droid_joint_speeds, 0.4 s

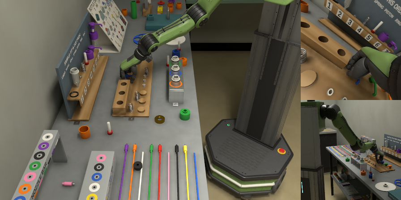R joints 18 27 63 -55 46, 541 -463 26, 0 0 -100, 67 -75 0, 3, tips 15 37 124, 24 56 126, 6 54 126, -10 41 61. Torso joints 815. Base. Camera 1361 427 857, -58 -53 -62, -66 75 -3

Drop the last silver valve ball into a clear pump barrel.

[-0.11, 0.06, 0.39, -0.35, 0.15, 1.00, -0.001, -0.003, 0.002, 0.000, 0.000, 0.000, 0.001, 0.002, 0.000, 0.000, 0.000, 0.000, 0.000, 0.000, 0.000, 0.000]
